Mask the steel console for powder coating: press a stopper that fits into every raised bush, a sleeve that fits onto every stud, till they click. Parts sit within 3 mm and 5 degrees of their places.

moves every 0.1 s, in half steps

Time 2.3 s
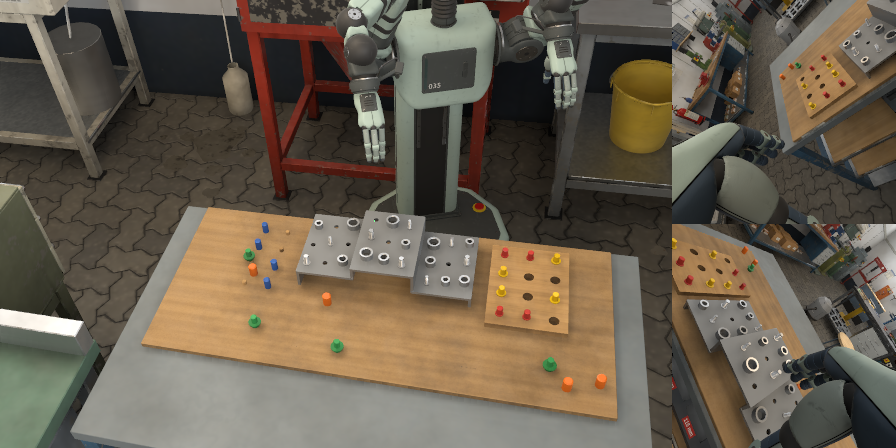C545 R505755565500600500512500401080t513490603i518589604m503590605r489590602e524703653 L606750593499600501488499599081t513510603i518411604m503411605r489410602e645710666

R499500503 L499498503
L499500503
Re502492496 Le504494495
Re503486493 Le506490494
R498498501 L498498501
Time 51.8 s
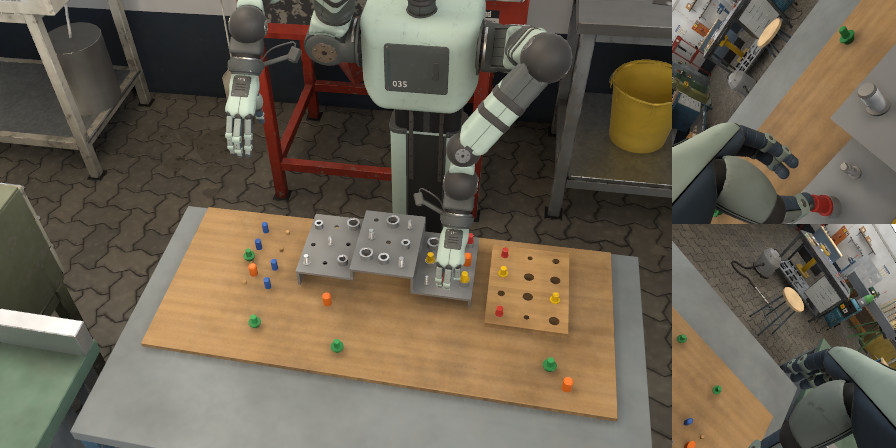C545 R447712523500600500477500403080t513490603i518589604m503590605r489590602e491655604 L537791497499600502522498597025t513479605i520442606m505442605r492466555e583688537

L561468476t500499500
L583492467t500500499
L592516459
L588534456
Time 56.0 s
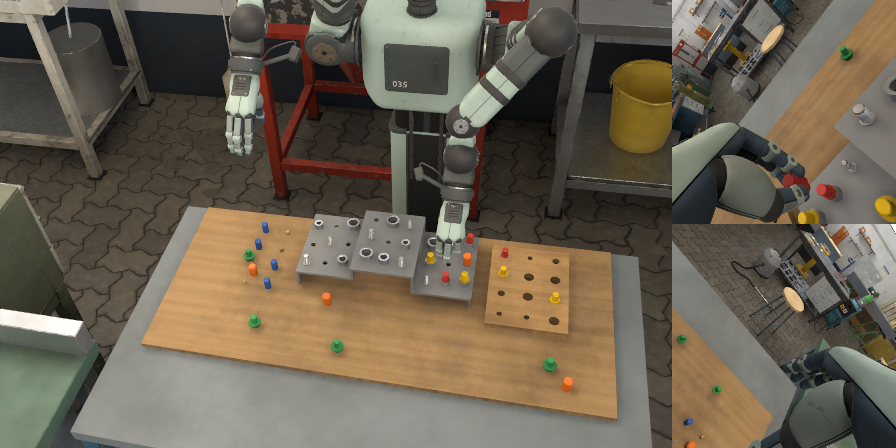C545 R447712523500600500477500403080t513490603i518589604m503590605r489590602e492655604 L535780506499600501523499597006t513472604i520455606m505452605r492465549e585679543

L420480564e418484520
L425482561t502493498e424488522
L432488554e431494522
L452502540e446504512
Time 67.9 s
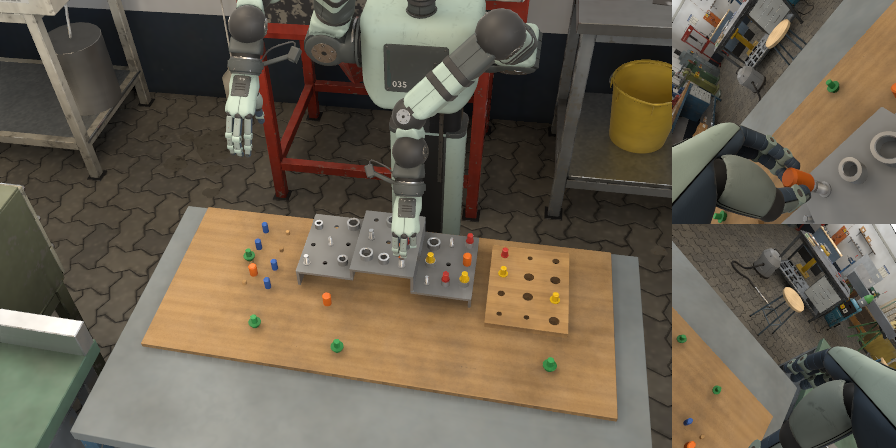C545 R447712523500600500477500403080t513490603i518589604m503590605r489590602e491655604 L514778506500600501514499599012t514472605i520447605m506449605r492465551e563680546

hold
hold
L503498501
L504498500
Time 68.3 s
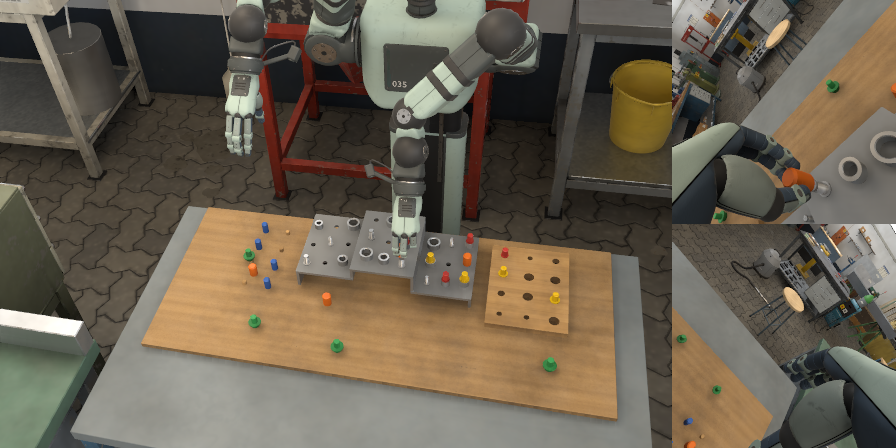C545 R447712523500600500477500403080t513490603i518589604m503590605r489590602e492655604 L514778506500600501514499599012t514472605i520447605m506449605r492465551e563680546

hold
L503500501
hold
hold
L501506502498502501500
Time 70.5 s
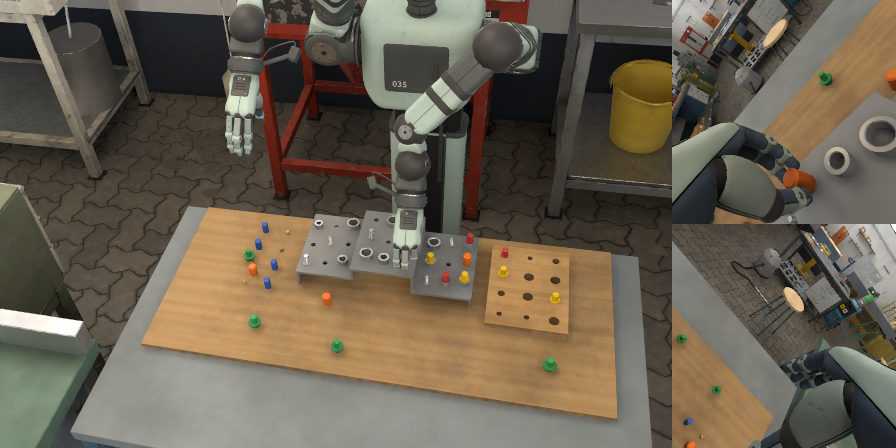C545 R447712523500600500477500403080t513490603i518589604m503590605r489590602e491655604 L515786506499600501514499599015t513475605i520445605m505449606r492465551e562685543

L501472502t500507499i500493500m500491500r500500501
L500470496t500507499i500493500m500492500r500501503
L499476487r500501504
L495488477t500502500i500499500
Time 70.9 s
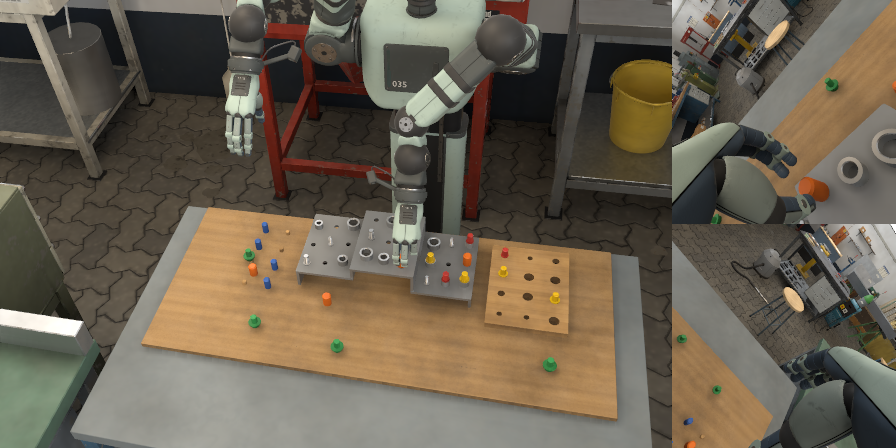C545 R447712523500600500477500403080t513490603i518589604m503590605r489590602e492655604 L514780504499600501514499599030t513482604i520439605m505440606r492466553e563682545

L495498473i500501500
L497506481r500500501
L500510493
L501518502
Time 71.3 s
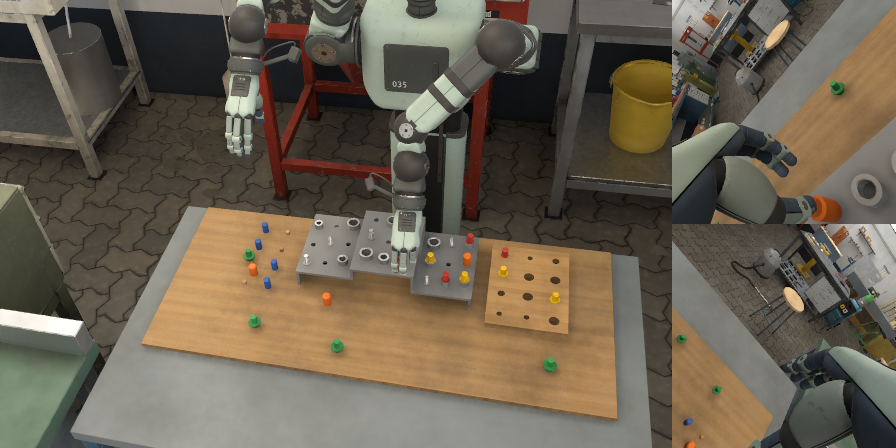C545 R447712523500600500477500403080t513490603i518589604m503590605r489590602e491655604 L514781500499600501514499599030t513482605i520439605m505440606r492466555e563684544

L500526504
L502528503t500499500
Lm501500499
hold
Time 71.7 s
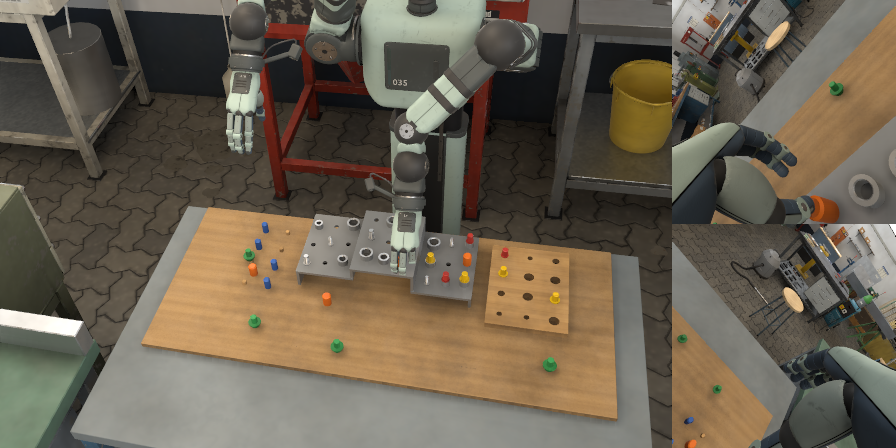C545 R447712524500600499477499403080t513490603i518589604m503590605r489590602e491655604 L513782500498600501515499599029t512482604i520439605m505440606r492466555e563685543

hold
L505502504i500501500m500502500e502502499
L508480502t501500500i500499500m499500500e512488504
L530474484t501497500i500502500m500502500r500500499e529486501
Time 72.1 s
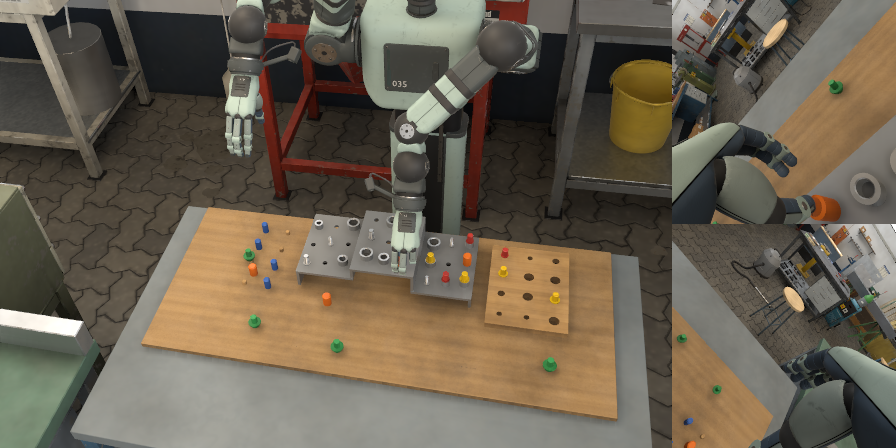C545 R447713523500600500477500403080t513490603i518589604m503590605r489590602e491655603 L514781499499600502515498599029t512482604i520440605m505441605r492466555e564684543

L557482467t501495499i500504499m500503499r500500497e547490492
L577502454t500500501i500501500m500501500r500500501e559506482
L585514447t500501500r500500501e563516477
L587522443t500497500i500501500m500501500r500500501
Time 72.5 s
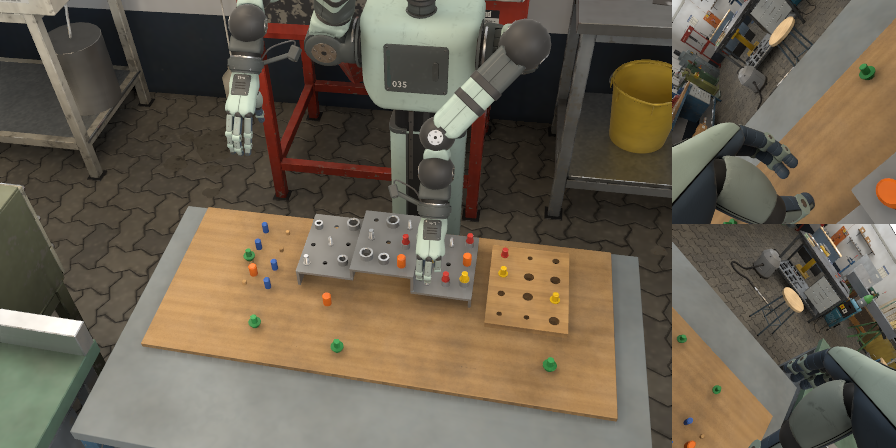C545 R447712524500600499477499403080t513490603i518589604m503590605r489590602e492655604 L527780490499600501515499599026t513480604i520441605m505442605r492466555e576684540

L586524441t500499500i500500501m500500501r500500501
L586524441t500498500i500501500m500501500r500501500
L585522444t500501500m500499500
L585520444
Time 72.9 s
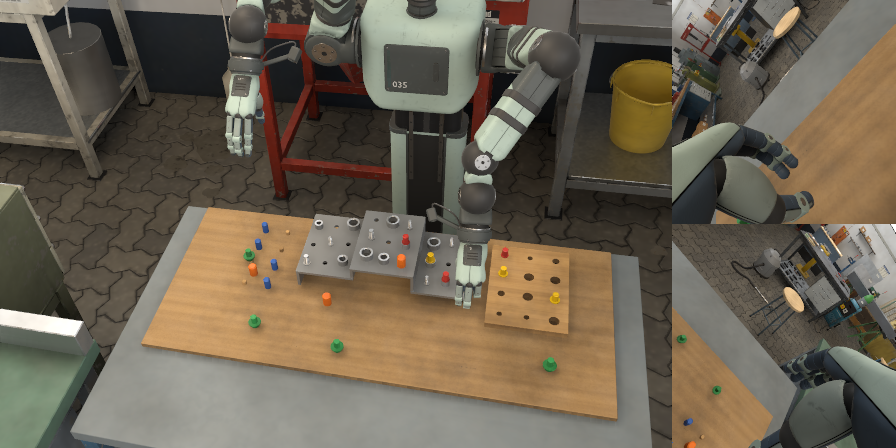C545 R447712523500600500477500403080t513490603i518589604m503590605r489590602e491655604 L545786478499600501515499599023t513478604i520442605m505443605r492467555e588689537

L585520444
L584522442r500499500
L584522442
L584522442
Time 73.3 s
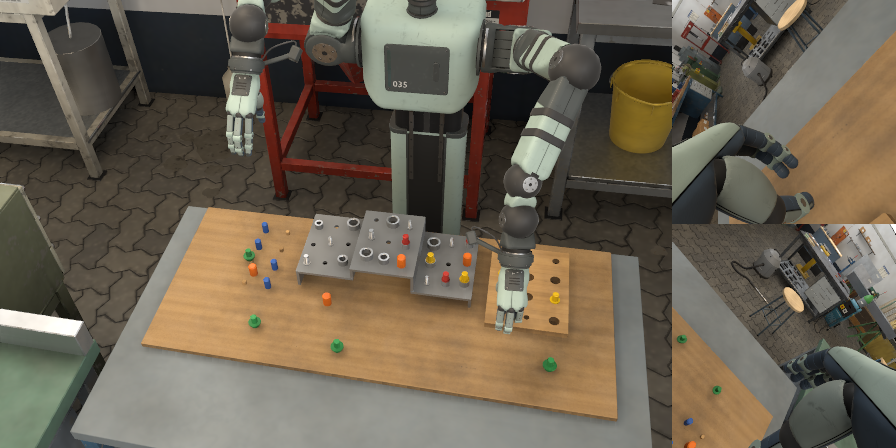C545 R447712523500600500477500403080t513490603i518589604m503590605r489590602e492655604 L563790465499600501515499599024t513479604i520442605m505442605r492466555e597695535

L584520445
L579522448
L567522456
L545526470
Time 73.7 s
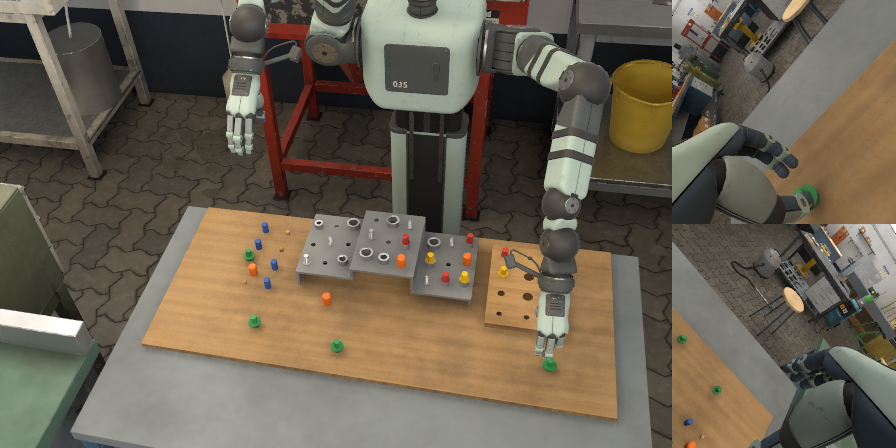C545 R447712523500600500477500403080t513490603i518589604m503590605r489590602e492655604 L579795454499600501515499599024t513479604i520442605m505442605r492466555e601704533

L525526484
L508516495
L503504501
hold
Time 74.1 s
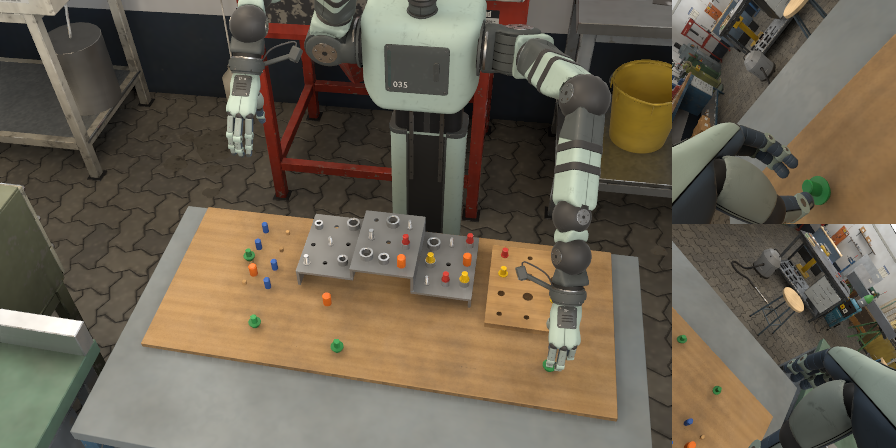C545 R447712523500600500477500403080t513490603i518589604m503590605r489590602e492655604 L583799451499600501515499599024t513479604i520442605m505442605r492466555e602708532

hold
hold
hold
L497498502
L495498503
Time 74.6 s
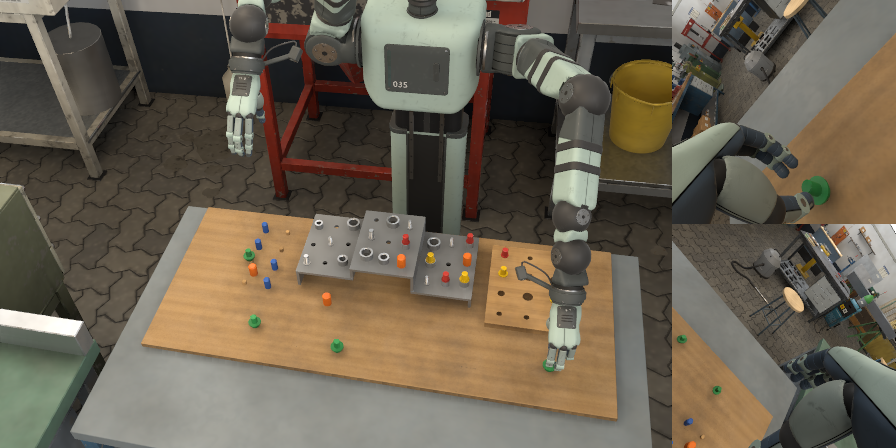C545 R447712523500600500477500403080t513490603i518589604m503590605r489590602e492655604 L583799451499600501514499599024t513479604i520442605m505442605r492466555e602708532

hold
hold
hold
L500514504499500498500t500498500i500503500m500503500
L500530504t500496500i500504500m500504500
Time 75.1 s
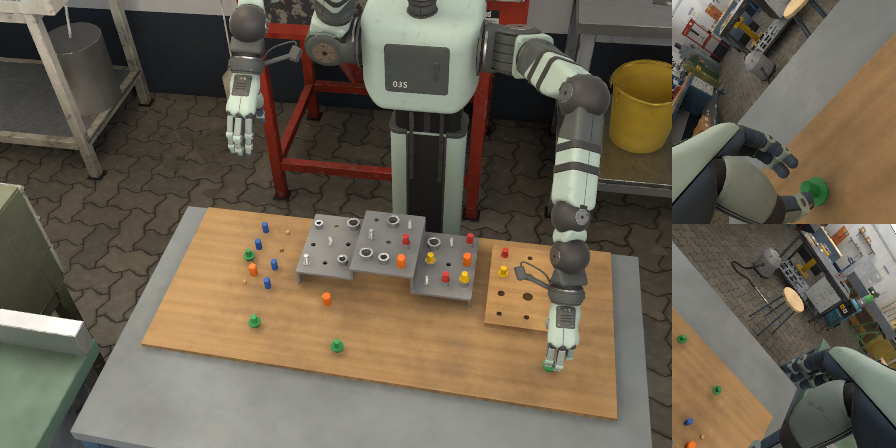C545 R447712523500600500477500403080t513490603i518589604m503590605r489590602e492655604 L582800451499600501514499599024t513479604i520443605m505442605r492466555e601709531

L500530504i500504500m500504500
L499518503500498500500t500497500i500504500m500504500
L499508503t500497500i500504500m500504500
L499502503t500497500i500504500m500504500
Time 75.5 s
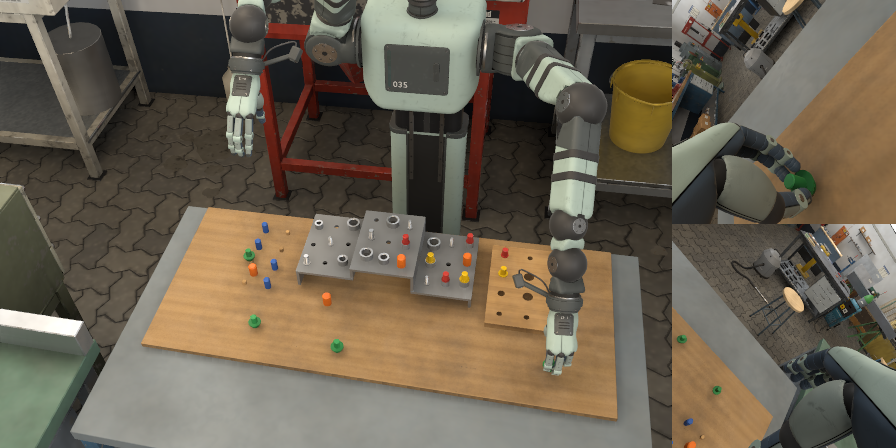C545 R447712523500600500477500403080t513490603i518589604m503590605r489590602e492655604 L583805452500600501514499599014t513475604i520448605m505447605r492466555e601712530

Lt500497500i500504500m500504500
Lt500497500i500504500m500504500
Lt500497500i500505500m500505500
Lt499501500i500505500m500505500
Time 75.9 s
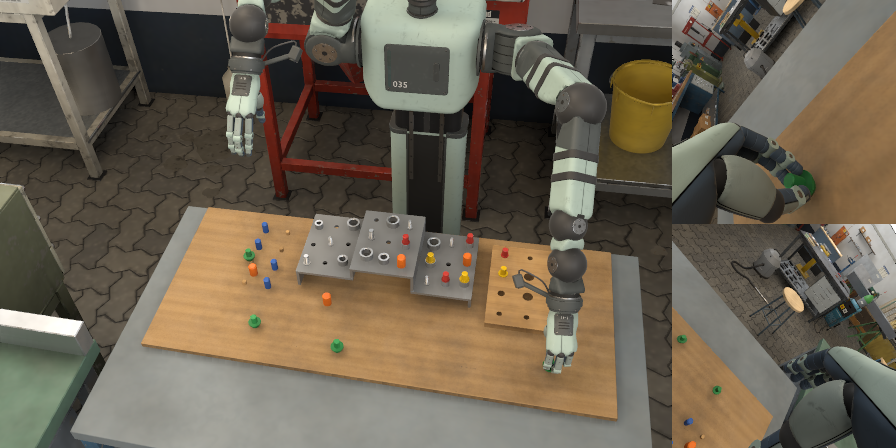C545 R447712523500600500477500403080t513490603i518589604m503590605r489590602e492655604 L583805452500600501514499599008t513472604i520452606m505451605r492466555e601712530

Lt500498499i500501499m500501499
Lt500493498i499501499m500501499r500500498
hold
Lt500492498i499502499m500502499r500500498
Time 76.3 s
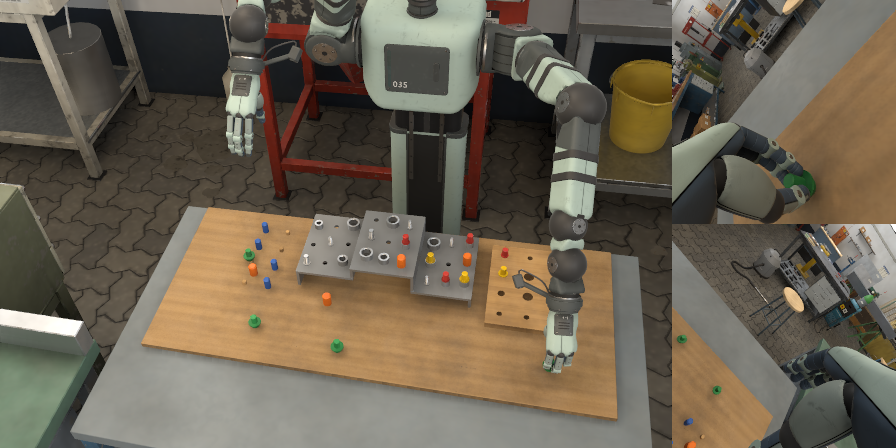C545 R447712523500600500477500403080t513490603i518589604m503590605r489590602e492655604 L583805452500600501514499599007t513472604i520453605m505452605r492466554e601712530

L499488503t500494499m500503499r500500498
L499470503i500503499r500500498
L495448510r500500498
L485434528e513446518
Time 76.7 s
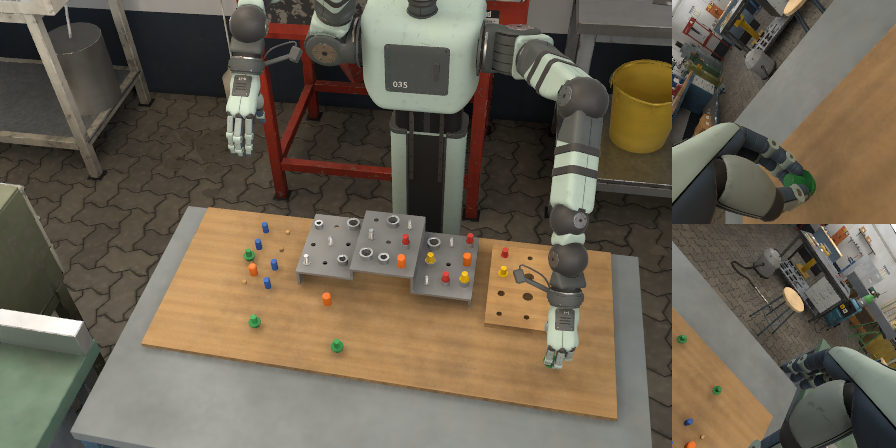C545 R447712523500600500477500403080t513490603i518589604m503590605r489590602e492655604 L582800452500600501514499599007t513471604i520453605m506452605r492466552e601708532

L471438551500498500500r500500498e513440520
L454456574500496500500e509442522
L445472586500494500500
L443480590500494500500
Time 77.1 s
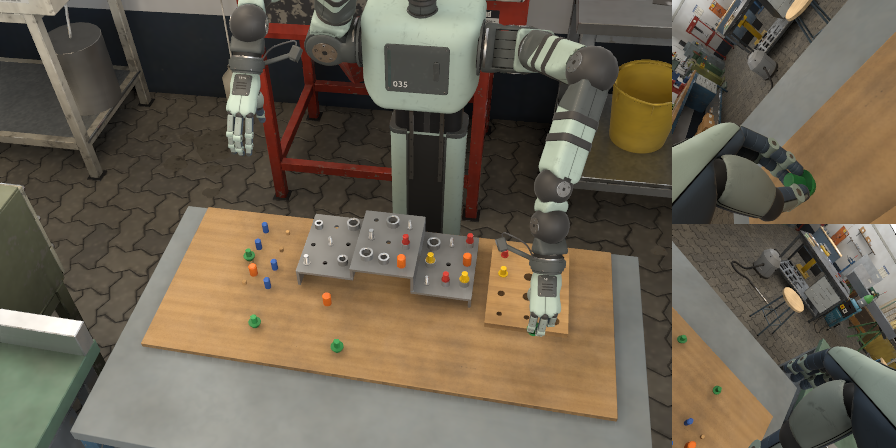C545 R447712523500600500477500403080t513490603i518589604m503590605r489590602e492655604 L576791463499600501512500599006t513471604i520453605m506452606r492466550e604695537

L443480590502494499500t501494498m499504498r500499499
L441478591502494499500
L443478590500494500500
L443480590500494500500
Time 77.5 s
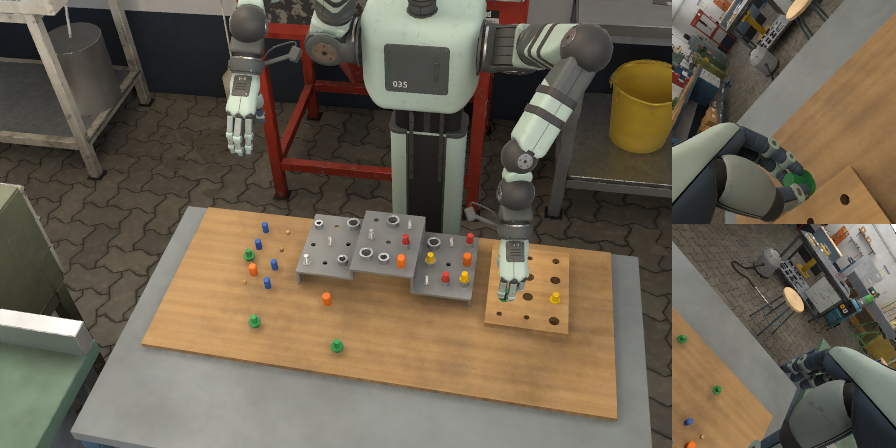C545 R447712523500600500477500403080t513490603i518589604m503590605r489590602e492655604 L562786484500600500507500600006t513471604i520453605m505452605r492465549e600686540

L445482589
L443482590500496500500
L443488590500494500500
L442498593500494500500
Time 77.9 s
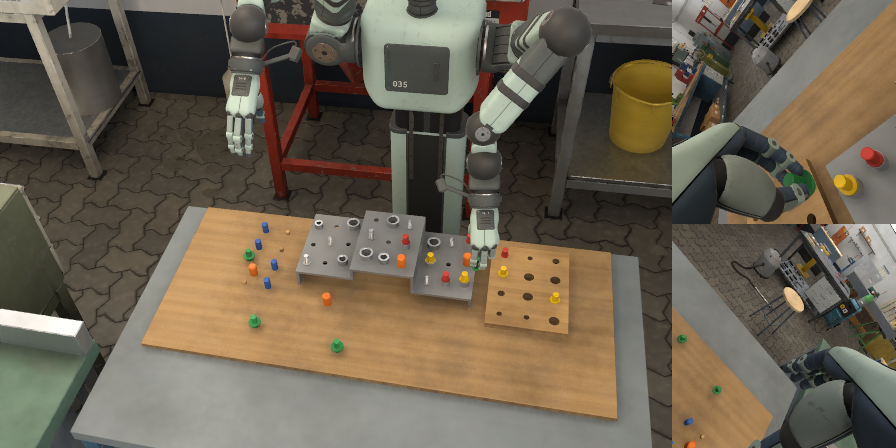C545 R447712523500600500477500403080t513490603i518589604m503590605r489590602e492655604 L552783500500600500504500600006t513471604i520453605m505452605r492465549e589679543

L443508590502494499500
L445514589502494499500e404502508
L447520585501494502500
L451524580501494502500
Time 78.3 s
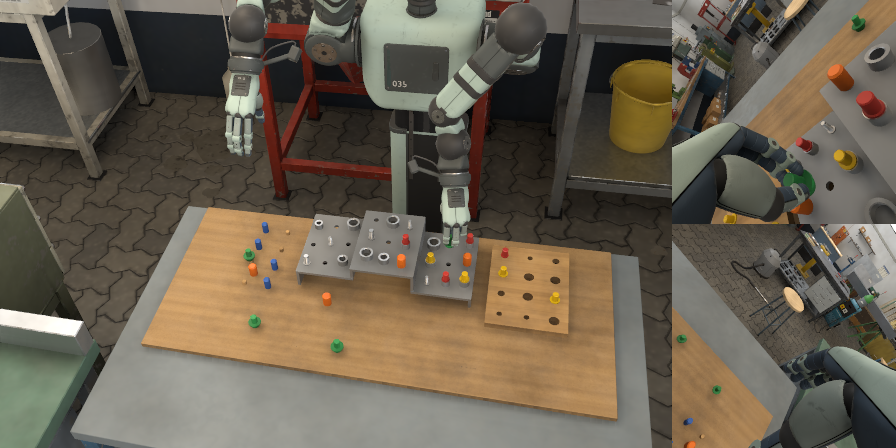C545 R447712523500600500477500403080t513490603i518589604m503590605r489590602e492655604 L539786520500600501499499600006t513471604i520453605m505452605r492465549e570678546

L461526562
L475528539500496500500
L489522521
L497510507
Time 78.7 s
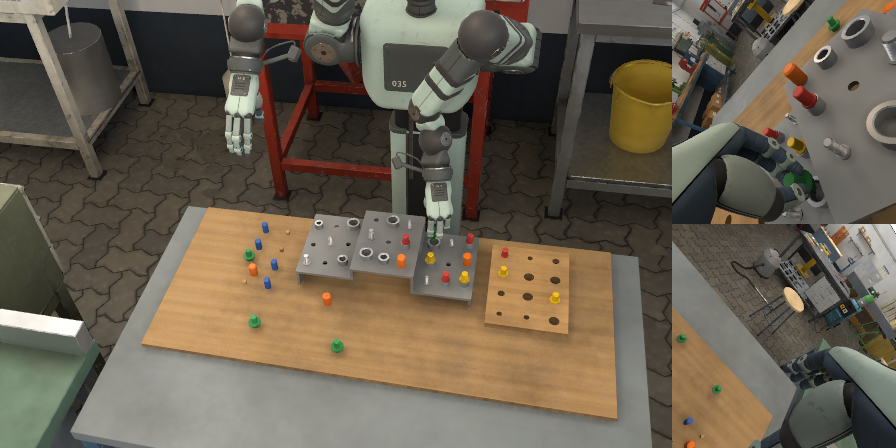C545 R447712523500600500477500403080t513490603i518589604m503590605r489590602e491655604 L533791530500600501497499600006t513471604i520453605m505452605r492465549e556682548

L501502502
hold
hold
hold
hold
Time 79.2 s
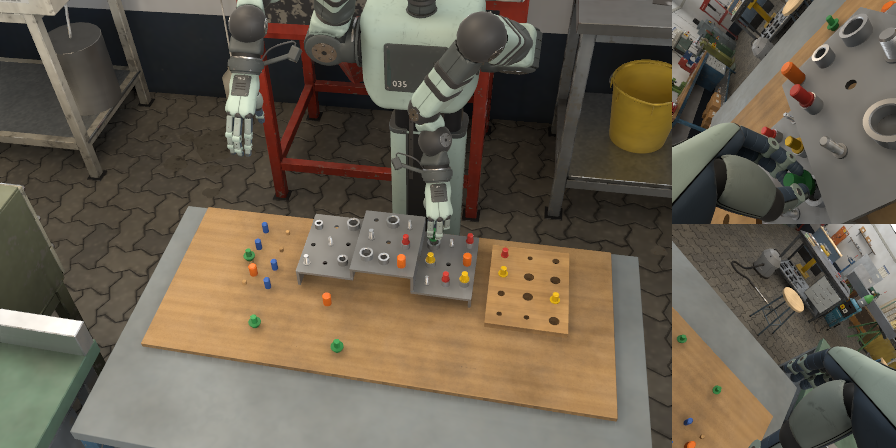C545 R447712523500600500477500403080t513490603i518589604m503590605r489590602e491655604 L533791530500600501497499600006t513471604i520453605m505452605r492465549e555683548

L504500500
hold
hold
hold
hold
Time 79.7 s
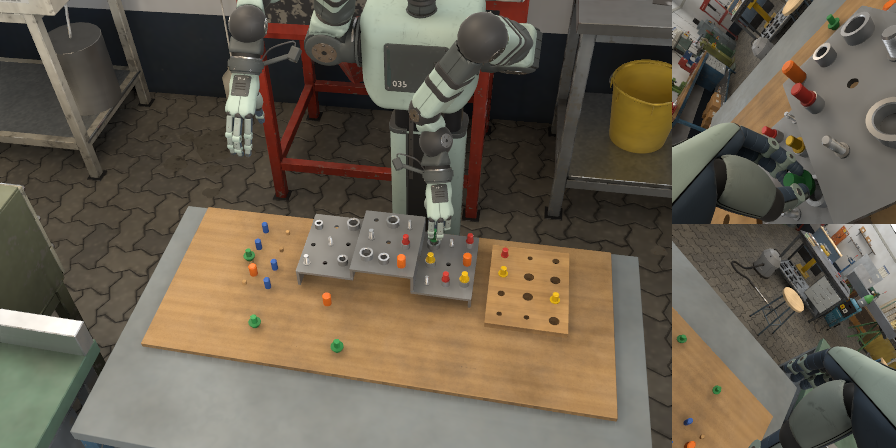C545 R447712523500600500477500403080t513490603i518589604m503590605r489590602e491655604 L534792530500600501497499600006t513471604i520453605m505452605r492465549e556683548

L501504506497500502500t499495499i499504499
L503510508495500503500
L503516505
L501516502498500501500
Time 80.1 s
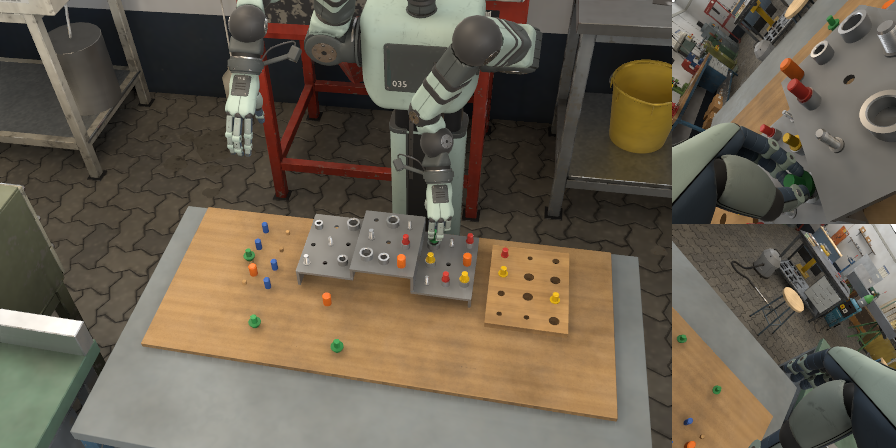C545 R447712523500600500477500403080t513490603i518589604m503590605r489590602e491655604 L534794530498600499497501600006t513472605i520453605m505452605r492465549e553685548

L501514502
L501514502
L501522502
L501530502
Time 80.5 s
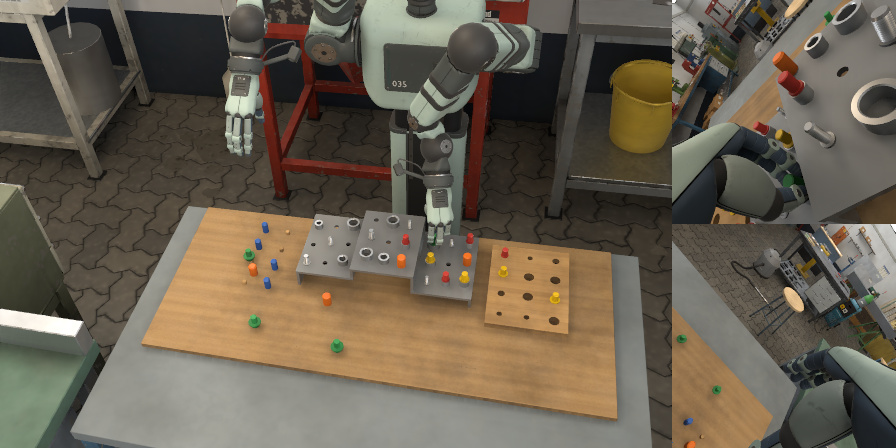C545 R447712523500600500477500403080t513490603i518589604m503590605r489590602e491655604 L534796530498600498497502600006t512472605i520454605m505453605r492465549e551687547

L502530503
hold
L504528502
hold
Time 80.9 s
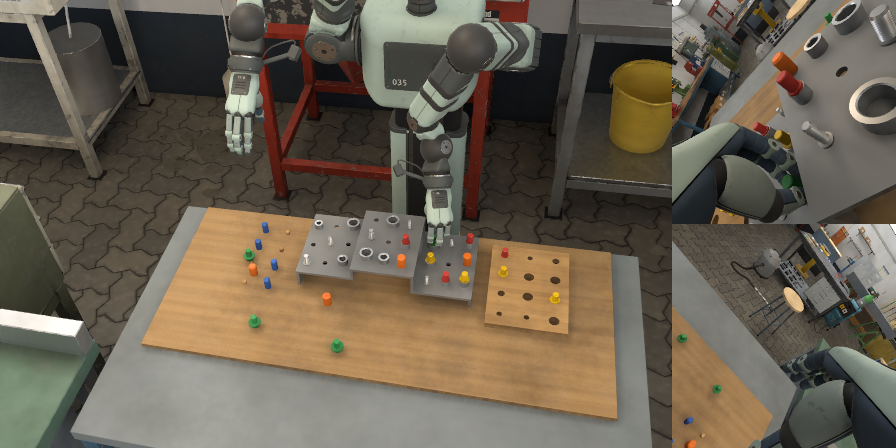C545 R447712524500600499477499403080t513490603i518589604m503590605r489590602e491655603 L533797530498600497497503600006t511473605i520455605m505453604r492465549e551688547

L503526505t501494499i500501500m500501500
L503514505t500498500i499500500
L503504505t500501500i500499500m500499500
L505500504
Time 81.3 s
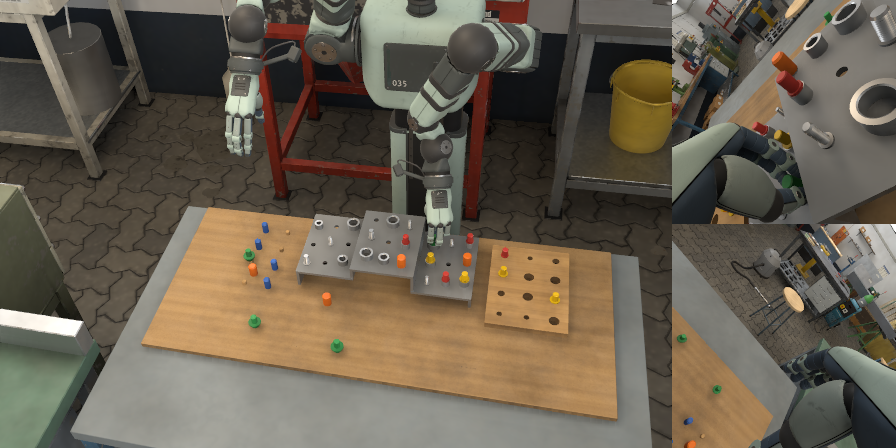C545 R447712523500600500477500403080t513490603i518589604m503590605r489590602e491655603 L533797530498600498497502600007t511473605i519455605m504453604r492465549e551688547

Lt500502500i500499500m500499500
L503498505t500502500i500498500m500498500
L503494505t500504500i500496500m500496500
L502478503t500508500i500490500m500491500r500501502
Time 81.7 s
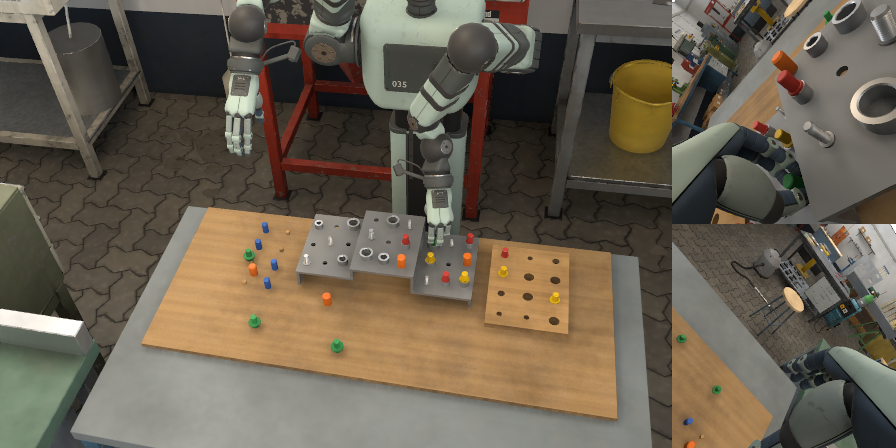C545 R447712523500600500477500403080t513490603i518589604m503590605r489590602e491655604 L534796530498600499497501600011t512475605i520452605m504450604r492465549e551687547

L509460499t501506500i500488500m500491501r500501504
L533454481500502500500t501503500m501494501r500501505
L565462461t501500500i500497501r500500504e608468480
L588478445500504500500r500500503
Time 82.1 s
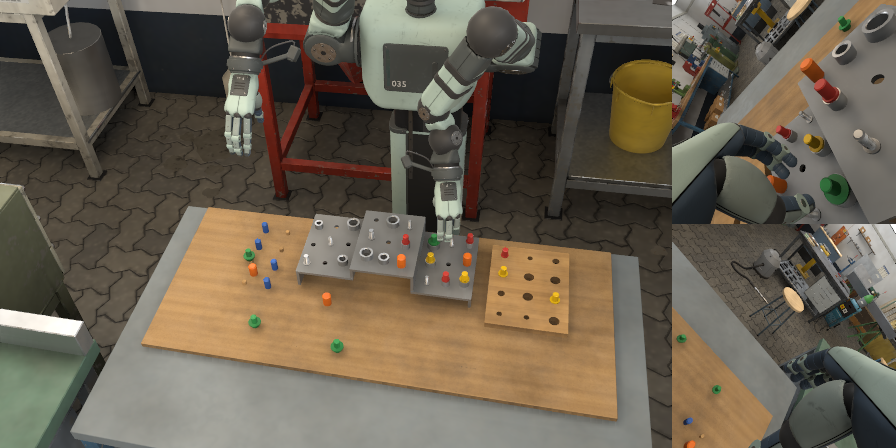C545 R446712523500600500477500403080t513490603i518589604m503590605r489590602e491655604 L540788526498600498498502600026t512480605i520441605m505442605r492466554e564680547

L600492437502504499500
L602502436502504499500
L600510437502504499500
L597514439500504500500
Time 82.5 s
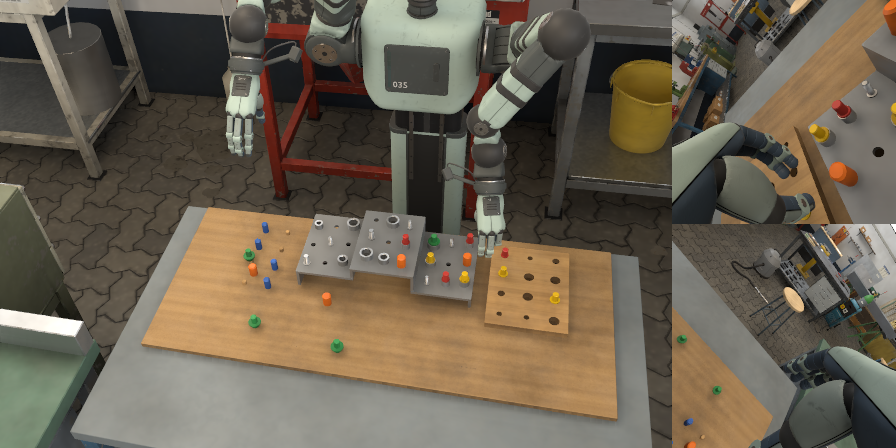C545 R447712523500600500477500403080t513490603i518589604m503590605r489590602e491655604 L560788512499600500500500600025t513480605i520442606m505442605r492466555e595681543

L597516439500504500500
L598516438502506499500
L596516438
L589516442499504498500e579540524
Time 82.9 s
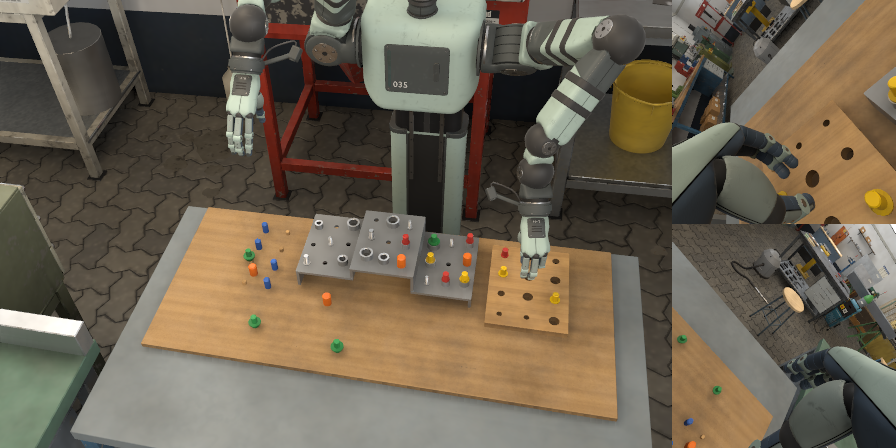C545 R447712523500600500477500403080t513490603i518589604m503590605r489590602e491655604 L580792499499600501503499600025t513480605i520442606m505442605r492466555e619689547

L578518451499504498500
L554524466
L530526481
L512516493499502498500
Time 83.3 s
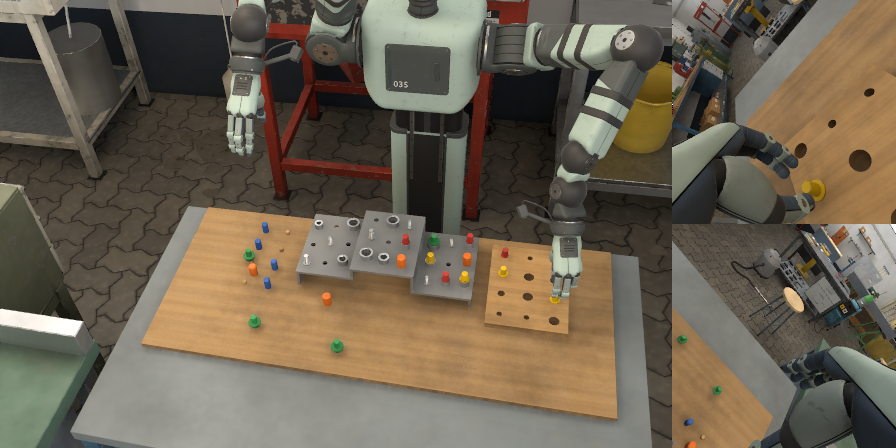C545 R447712523500600500477500403080t513490603i518589604m503590605r489590602e491655604 L593797491499600501505499600025t513480605i520442606m505442605r492466555e628695549

hold
hold
hold
hold
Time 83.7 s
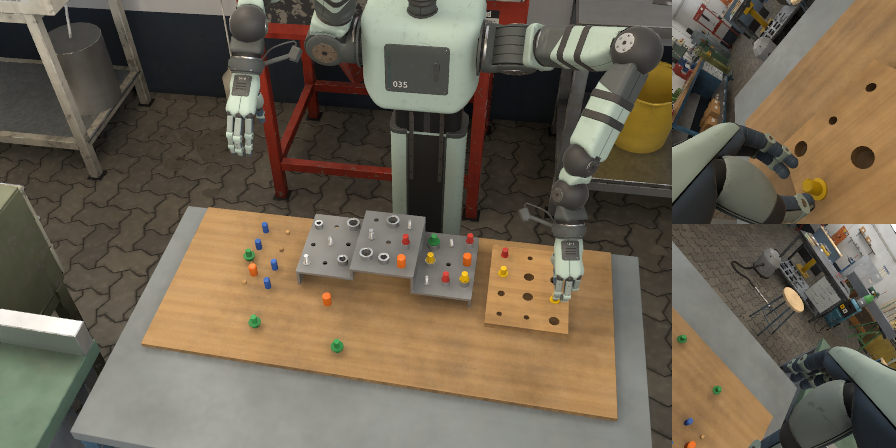C545 R447712523500600500477500403080t513490603i518589604m503590605r489590602e491655604 L594798490500600500506500600025t513480605i520442606m505442605r492466555e628696549

hold
L497498502
L495498503
hold
hold
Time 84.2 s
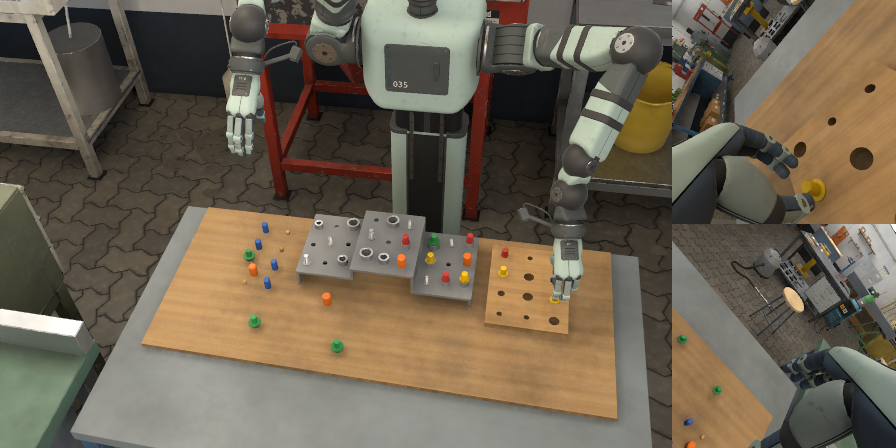C545 R447712523500600500477500403080t513490603i518589604m503590605r489590602e491655604 L593798490500600500506500600025t513480605i520442606m505442605r492466555e628696549

hold
L499516503t500496500i500505500m500504500
L499532503501500502500t500494500i500506500m500505500
L499530503i500506500m500505500
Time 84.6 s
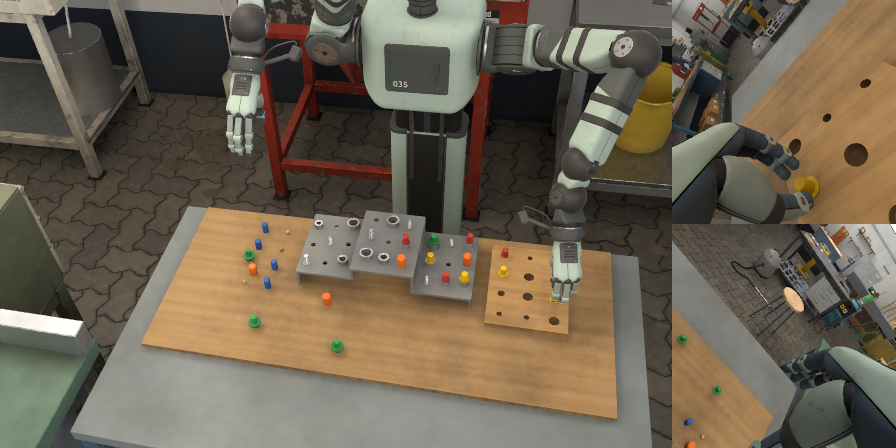C545 R447712523500600500477500403080t513490603i518589604m503590605r489590602e491655604 L593801491499600501506499600019t513477605i520445606m505445605r492466555e627698547

L498518501t500495500i500506500m500505500
L498508501t500495500i500506500m500505500
Lt500495500i500507500m500505500
Lt500495500i500507500m500505500
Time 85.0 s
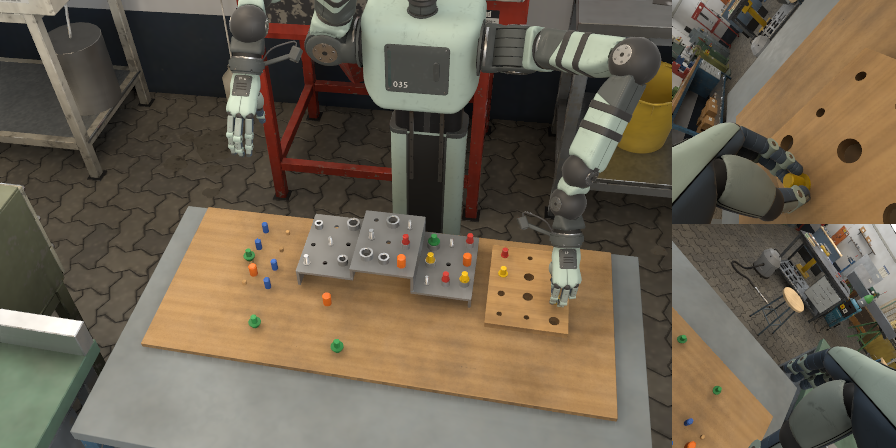C545 R447712523500600500477500403080t513490603i518589604m503590605r489590602e491655604 L593804490499600501506499600008t513472605i520452606m505451606r492466555e627700546

Lt500498499i500505499m500501499
L499500503t500493498i499503498m500502499r500500499
Lt501491497i499503498m500503498r500500497
Lt501492498i500500499m500502499
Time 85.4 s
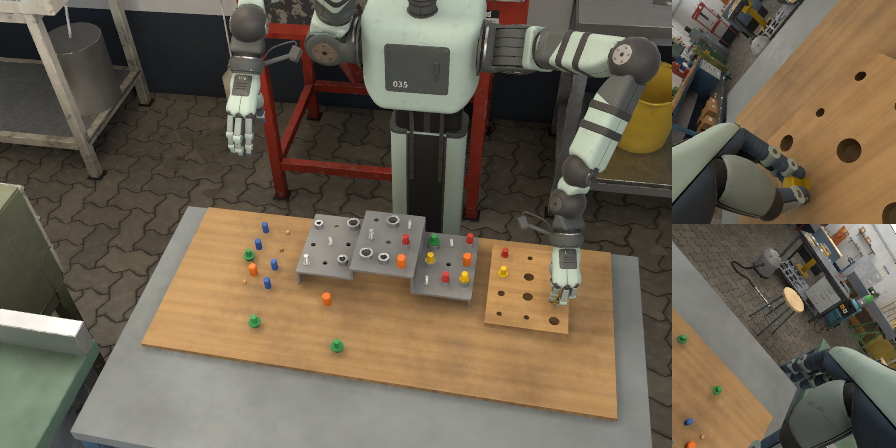C545 R447712523500600500477500403080t513490603i518589604m503590605r489590602e491655604 L593804490499600501506499600006t512472605i520456606m506452605r492466554e627700546

Lt502494498i500499499
L499496503i500499499r500500498
L499478503i500499499r500499498
L493458504t502493498i500500499
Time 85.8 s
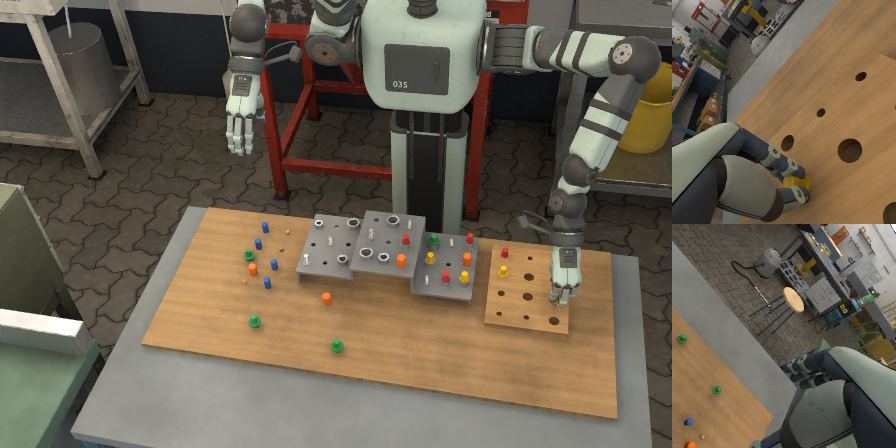C545 R447712523500600500477500403080t513490603i518589604m503590605r489590602e491655604 L593803490499600501506499600006t512473605i520456606m506452605r492466551e627699547

L462446512499502498500
L426446518499504498500
L401452522502506499500
L392460523502506499500e426466476
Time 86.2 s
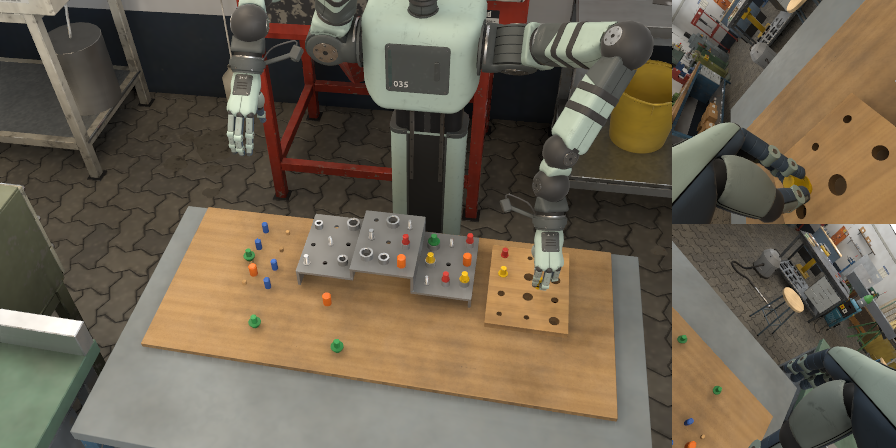C545 R447712523500600500477500403080t513490603i518589604m503590605r489590602e491655604 L581792493499600501508499600006t512473605i520456606m506452605r492465550e620690546

L390462524500506500500
L391462526500506500500
L391462526500506500500
L392464528500506500500
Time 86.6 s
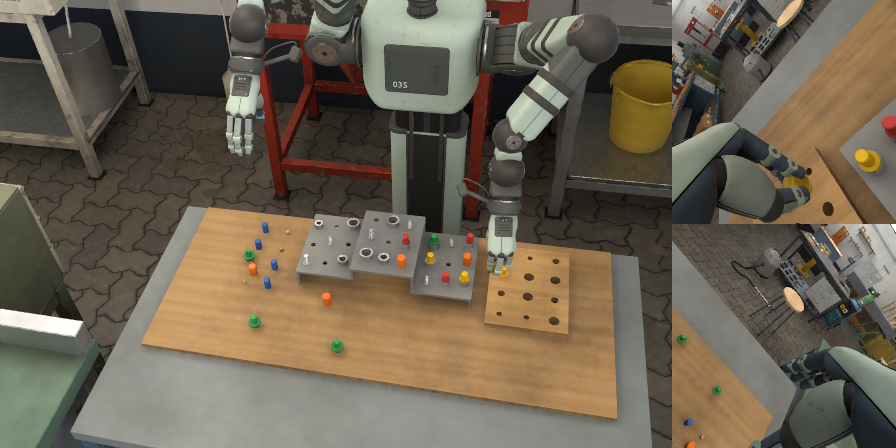C545 R447712523500600500477500403080t513490603i518589604m503590605r489590602e492655604 L558785498499600501513499599006t512472605i520456606m506452605r492465550e602683543

L391464526500506500500
L390462524500506500500
L393462525500506500500e417484507
L393462525498506501500e420488512
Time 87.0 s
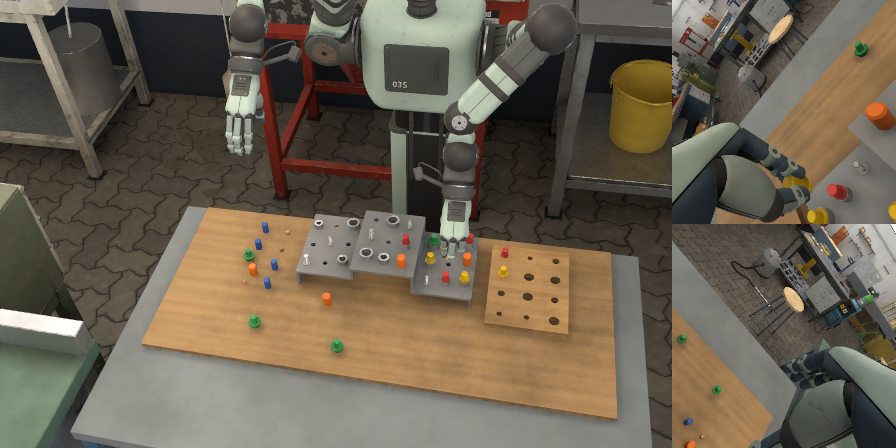C545 R447712523500600500477500403080t513490603i518589604m503590605r489590602e492655604 L535777503500600501517499599006t512472605i520456606m506452605r492465550e583678544

L393468525498506501500e420494515
L393476525500506500500e417502514
L399498523500506500500
L415520518500506500500
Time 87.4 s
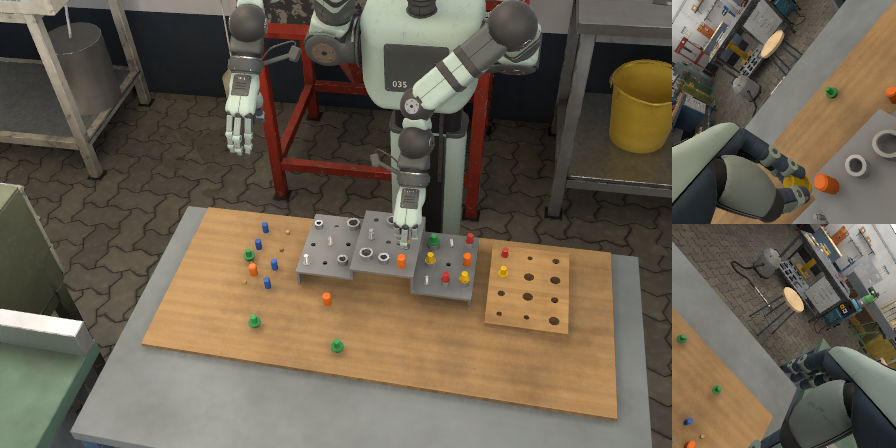C545 R447712523500600500477500403080t513490603i518589604m503590605r489590602e492655604 L513773508500600501521499598006t512472605i520456606m506452605r492465550e566678547

L442534513
L469532507
L490520504t503493499i500500499
L499506503i500500499
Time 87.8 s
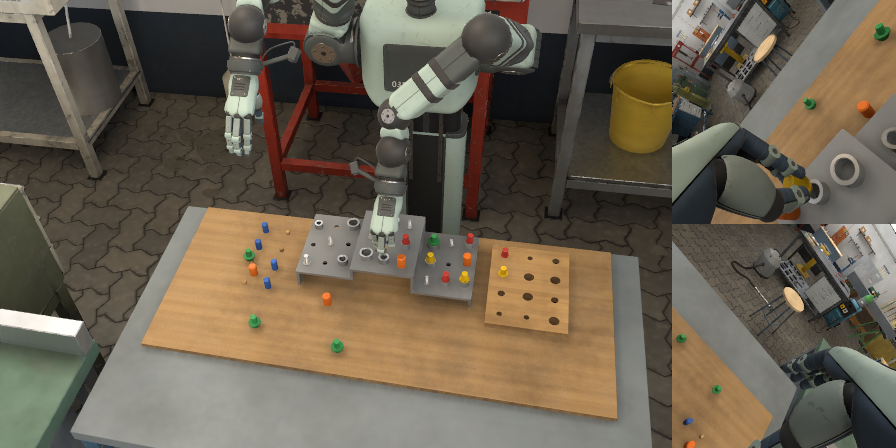C545 R446712523500600500477500403080t513490603i518589604m503590605r489590602e492655604 L504780510500600501522499597006t513472605i520456606m506452605r492465550e557683547

Li499500498
hold
hold
Lt500495498i499504498m499501500
